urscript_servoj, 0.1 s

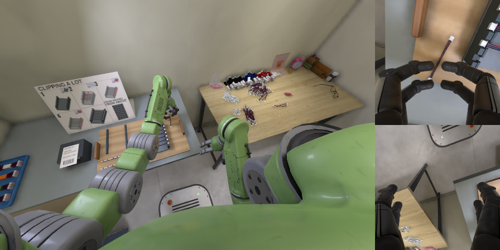R joints 5 -65 70 117 109 159 32, 282 -220 112, 10 -3 -100, 29 96 0, 126, tips 18 -79 144, 18 78 144, -18 78 144, -18 -78 144. L joints -23 39 14 52 133 132 83, 601 -29 55, 0 -2 -100, -31 95 -2, 11, tips 18 13 131, 18 -13 131, -18 -14 131, -18 13 130. Torso joints 681. Base. Camera 99 -19 713, 51 -13 -85, -25 -97 0
servoj([0.0814, -1.1272, 1.2172, 2.0438, 1.9105, 2.7665, 0.5607]) # right
rq_move(0) # right
set_thumb([0.018, -0.079, 0.144]) # right
set_index([0.018, 0.078, 0.144]) # right
set_middle([-0.018, 0.078, 0.144]) # right
set_ring([-0.018, -0.078, 0.144]) # right
servoj([-0.4025, 0.6798, 0.2432, 0.9074, 2.3169, 2.3042, 1.4478]) # left
rq_move(234) # left
set_thumb([0.018, 0.013, 0.131]) # left
set_index([0.018, -0.013, 0.131]) # left
set_middle([-0.018, -0.014, 0.131]) # left
set_ring([-0.018, 0.013, 0.130]) # left
set_torso([0.681])
set_base([0.000, 0.000, 0.0000])

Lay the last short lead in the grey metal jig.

set_index([0.018, 0.079, 0.144]) # right
set_middle([-0.018, 0.079, 0.144]) # right
set_ring([-0.018, -0.079, 0.144]) # right
servoj([-0.4078, 0.6810, 0.2345, 0.8875, 2.3367, 2.2570, 1.3230]) # left
set_middle([-0.018, -0.013, 0.130]) # left
set_ring([-0.018, 0.014, 0.130]) # left
set_base([0.000, 0.000, -0.0001])
